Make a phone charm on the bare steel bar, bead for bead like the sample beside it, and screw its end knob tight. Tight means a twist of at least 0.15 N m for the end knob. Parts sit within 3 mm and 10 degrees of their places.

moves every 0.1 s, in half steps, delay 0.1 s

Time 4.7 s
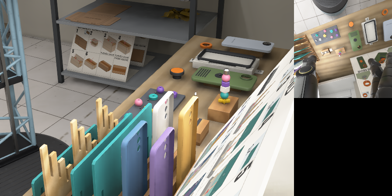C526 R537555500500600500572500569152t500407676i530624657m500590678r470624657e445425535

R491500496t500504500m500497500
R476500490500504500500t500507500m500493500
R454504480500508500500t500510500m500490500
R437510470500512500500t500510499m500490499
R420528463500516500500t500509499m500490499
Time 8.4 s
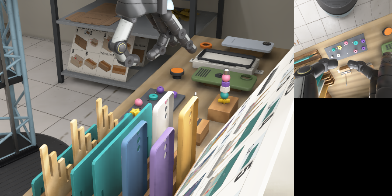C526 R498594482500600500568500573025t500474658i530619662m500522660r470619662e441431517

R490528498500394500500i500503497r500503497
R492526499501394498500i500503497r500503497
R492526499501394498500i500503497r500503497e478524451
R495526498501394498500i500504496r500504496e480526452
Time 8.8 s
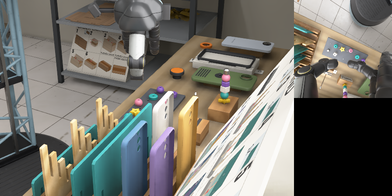C526 R496600482500600500495500600025t500475658i530617664m500522660r470617664e436436505

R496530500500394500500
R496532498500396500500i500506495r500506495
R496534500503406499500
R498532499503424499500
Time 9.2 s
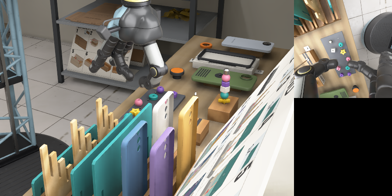C526 R495606481500600500425500566025t500475658i530616665m500522660r470616664e431442494

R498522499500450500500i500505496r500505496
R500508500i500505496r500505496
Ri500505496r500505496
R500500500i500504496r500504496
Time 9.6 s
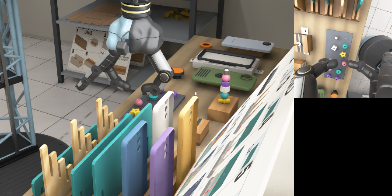C526 R495611481499600500405499532025t500475658i530620661m500522660r470620661e429447488

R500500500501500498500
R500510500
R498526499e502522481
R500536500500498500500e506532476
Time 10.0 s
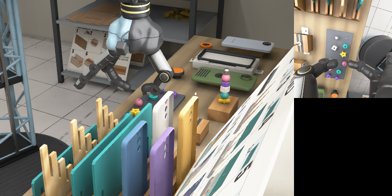C526 R495611481500600500405500532025t500475658i530624657m500522660r470624657e429448487

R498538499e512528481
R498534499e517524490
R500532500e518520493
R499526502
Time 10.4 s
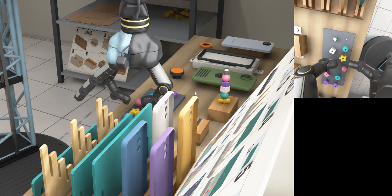C526 R495619481500600500405500531025t500475658i530624657m500522660r470624657e431454483

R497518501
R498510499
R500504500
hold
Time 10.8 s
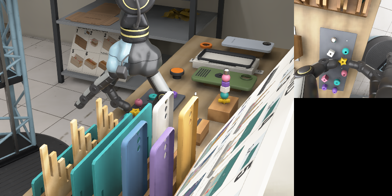C526 R495624481500600500405500531025t500475658i530624657m500522660r470624657e434457482

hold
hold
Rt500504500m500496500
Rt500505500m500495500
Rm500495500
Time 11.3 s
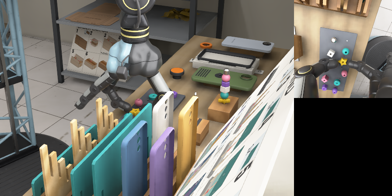C526 R495624481500600500405500531021t500476658i530624657m500521660r470624657e434457482

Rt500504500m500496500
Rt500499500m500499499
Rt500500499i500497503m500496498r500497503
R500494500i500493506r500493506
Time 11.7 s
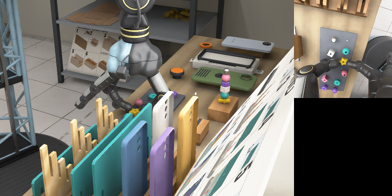C526 R495623481500600500405500531017t500478658i530624657m500518660r470624657e434456482

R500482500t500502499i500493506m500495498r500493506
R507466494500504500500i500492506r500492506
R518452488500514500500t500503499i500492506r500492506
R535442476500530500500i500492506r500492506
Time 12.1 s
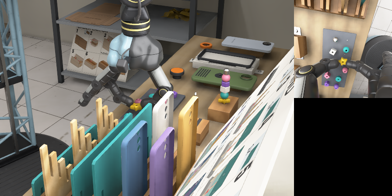C526 R496618480500600500406500534017t500477658i530616664m500518660r470616664e432454483

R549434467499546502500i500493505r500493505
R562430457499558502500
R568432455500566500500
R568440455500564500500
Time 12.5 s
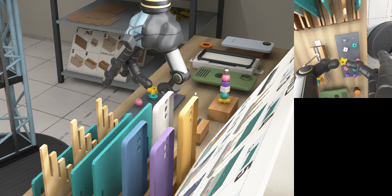C526 R507604473500600500424500565017t500478658i530608670m500518660r470608670e431449487

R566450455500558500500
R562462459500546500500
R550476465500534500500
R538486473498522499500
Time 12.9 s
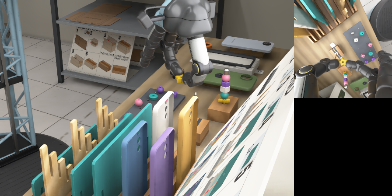C526 R520594464500600501456499590017t500478658i530608670m500518660r470608670e436450490

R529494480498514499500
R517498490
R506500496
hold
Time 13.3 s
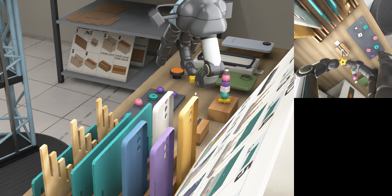C526 R525593460500600500464500593017t500478658i530608670m500518660r470608670e440452490

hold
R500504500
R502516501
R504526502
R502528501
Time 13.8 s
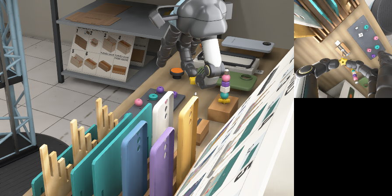C526 R526594460500600500464500593017t500478658i530608670m500518660r470608670e441453490

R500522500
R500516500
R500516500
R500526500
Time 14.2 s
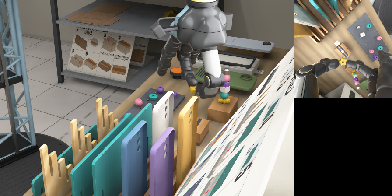C526 R526599460500600500464500593017t500478658i530608670m500518660r470608670e443456488

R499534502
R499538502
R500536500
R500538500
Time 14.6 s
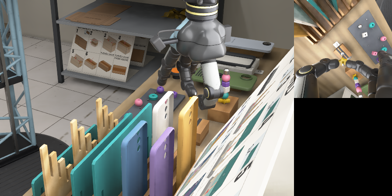C526 R526606460500600500464500593017t500478658i530608670m500518660r470608670e445460487

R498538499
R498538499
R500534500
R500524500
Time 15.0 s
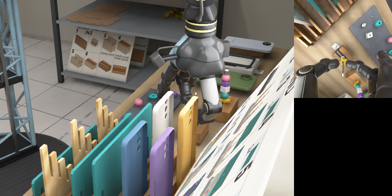C526 R526614460500600500464500593017t500478658i530608670m500518660r470608670e448465485

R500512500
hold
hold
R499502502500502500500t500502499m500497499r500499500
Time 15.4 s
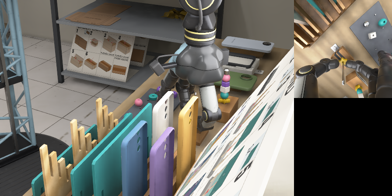C526 R526617460500600500464500593017t500478658i530608670m500518660r470608670e449467484

R499502502500504500500t500501500m500499500
R499502502500504500500t500499500m500501500r500501500
R500498500
R500484500500498500500t500498500m500501500
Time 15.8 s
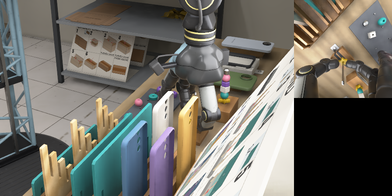C526 R526617460500600500466500594017t500478658i530608670m500518660r470608670e449466485

R500466500500496500500t500498500i500501499m500502500r500500499
R500440500t500497500i500509494m500504500r500506495
R497424501t500499500i500513491m500504500r500512491
R474430508500504500500i500512491r500513490
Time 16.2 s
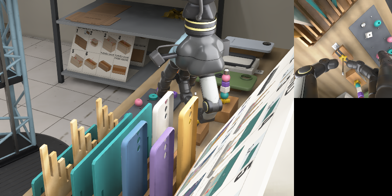C526 R526610460500600500464500593022t500475658i530610668m500520660r470609669e446462486

R449454517502510501500i500507494r500509492
R422496529502520501500i500505496r500506495
R406532535500528500500
R401548537500530500500i500503497
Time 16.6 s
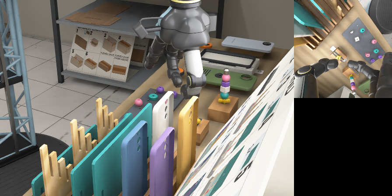C526 R516601464501600500472500596025t500475658i530622660m500523660r470623658e439451490

R409544534501528503500
R424538528501522503500
R440532522502516501500
R456522516500510500500
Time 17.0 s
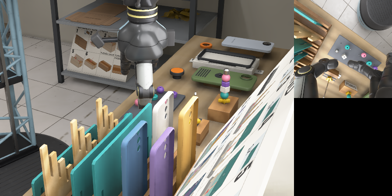C526 R497611471500600500492500600025t500475658i530624657m500523660r470625657e436446493

R472512509
R487506505
hold
hold
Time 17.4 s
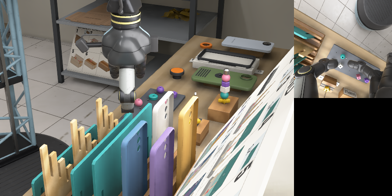C526 R490614473501600500496501600025t500475658i530625657m500523660r470625657e436445494

hold
R504516502t500502500m500498500
R504532502i500499501m500497499
R504536502t500505498i500495504m500492496r500497502
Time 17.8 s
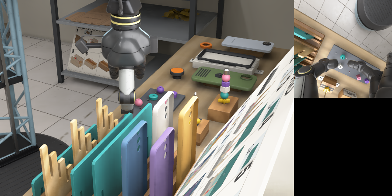C526 R490615473500600500496500600024t500475658i530625657m500523660r470625657e437446493

R502530501t500500499i500500501m500499500r500500499
R500522500t500503499i500498502m500495498r500498502
R500514500t500499501i500503498m500503502r500503498
R500506500
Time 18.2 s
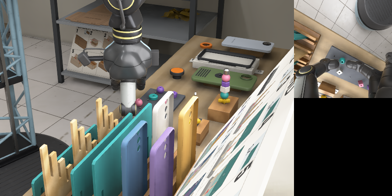C526 R491622474500600500496500600017t500478657i530623658m500518659r470623658e441451492

R500502500r500501499
hold
hold
Rt500502500m500498500
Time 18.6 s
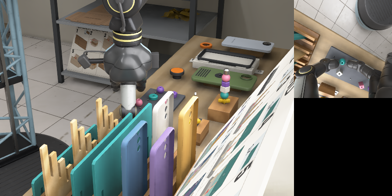C526 R491623474500600500496500600020t500477658i530625657m500520660r470624658e441452491

Rt500506500m500495500
hold
Rm500496500
Rt500499500m500498499r500501499
Rt500500499i500496504m500496498r500498502
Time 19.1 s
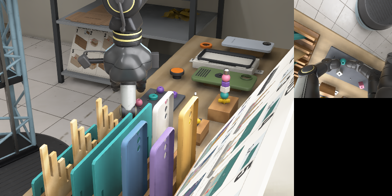C526 R491623474500600500496500600012t500482658i530625657m500517660r470623659e441451491

R500498500i500493506r500495504
R500488500t500502499i500492507r500494504
R500476500t500503499i500495504r500495504
R508458497i500497502m500497499
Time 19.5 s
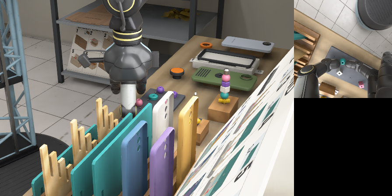C526 R491622474500600500496500600012t500481658i530617664m500516660r470616665e441451492

R518444493
R542436484i500497502r500502499e483476514
R562434477i500496503e493486510
R578434471502498501500i500496503e502496505
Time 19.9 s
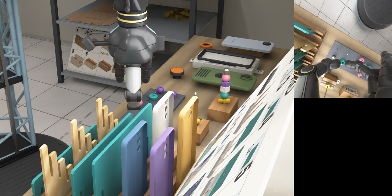C526 R495611472501600499496501600011t500481658i530614666m500516660r470613667e437445494

R583436469e508504501
R582448468i500499500m500496498r500499501
R577460473
R565472476500498500500i500499500
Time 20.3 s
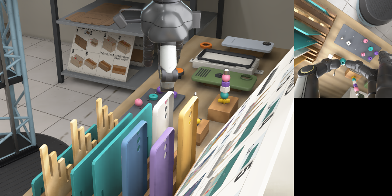C526 R512597466500600500495500600011t500481658i530610669m500516660r470614666e438446495

R555482480i500496502r500500499
R540492485
R526498490
R513500495
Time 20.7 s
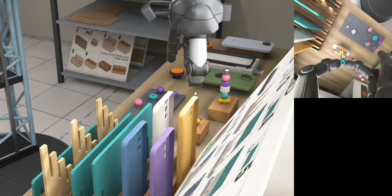C526 R524593461500600501494499600011t500481658i530606670m500516660r470610669e443450494

R503500497498500499500
R500500500
hold
R500502500
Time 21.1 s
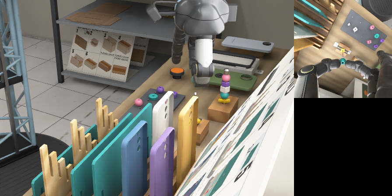C526 R526593460500600500494500600011t500481658i530606670m500516660r470608670e444451494

R498510499
R498518499
R500522500
R500520500
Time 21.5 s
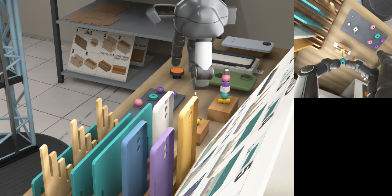C526 R526595460500600500494500600011t500481658i530606670m500516660r470608670e444452493

R500516500
R499518502
R500528500
R500538500
